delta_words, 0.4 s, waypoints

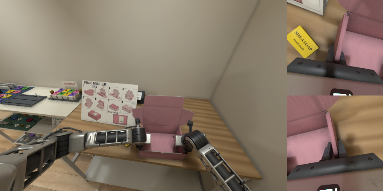R 212 542 303, 3 89 46, 100 1 -8, 19. L -14 554 322, 3 90 43, 100 0 -8, 9. Base. Camera 574, 0 57 82, 100 0 0

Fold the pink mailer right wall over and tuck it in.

R right 2 down 4 tipnear 1 tipright 1 close 11 L left 2 down 17 tipaway 2 close 9 B500500500
